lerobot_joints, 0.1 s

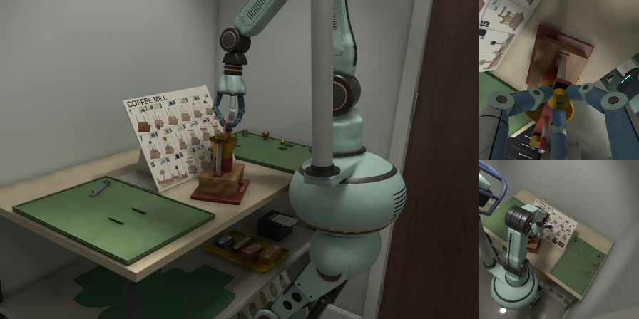R joints -11 0 134 12 41 167, 284 97 205, -7 15 -99, -97 -24 3, 21, tips 0 -18 145, 15 9 146, -17 10 146. Torso joints 287. Base. Camera -533 1267 563, 52 -79 -32, -82 -56 6
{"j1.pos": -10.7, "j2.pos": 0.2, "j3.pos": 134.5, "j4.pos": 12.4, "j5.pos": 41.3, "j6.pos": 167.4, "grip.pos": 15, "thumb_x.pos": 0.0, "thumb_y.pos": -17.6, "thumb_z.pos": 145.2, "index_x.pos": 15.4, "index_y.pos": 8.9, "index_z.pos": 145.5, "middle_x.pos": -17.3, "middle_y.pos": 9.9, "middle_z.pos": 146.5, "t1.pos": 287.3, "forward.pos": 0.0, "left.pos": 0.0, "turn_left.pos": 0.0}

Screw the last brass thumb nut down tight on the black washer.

{"j1.pos": -10.6, "j2.pos": 0.1, "j3.pos": 134.6, "j4.pos": 13.0, "j5.pos": 41.2, "j6.pos": 157.6, "grip.pos": 17, "thumb_x.pos": 0.0, "thumb_y.pos": -19.7, "thumb_z.pos": 145.2, "index_x.pos": 17.4, "index_y.pos": 10.5, "index_z.pos": 145.5, "middle_x.pos": -19.4, "middle_y.pos": 11.5, "middle_z.pos": 146.5, "t1.pos": 287.2, "forward.pos": 0.0, "left.pos": -0.1, "turn_left.pos": 0.0}
